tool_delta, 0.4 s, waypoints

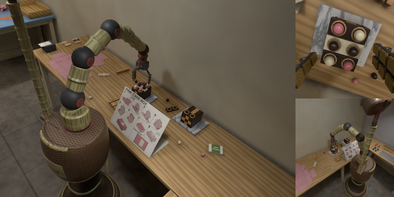R 22 1045 1431, 0 100 -1, -93 1 38, 112. Base. Camera 1222, 4 65 76, 100 -7 0

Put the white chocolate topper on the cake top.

R460648505500499481503 B500500500
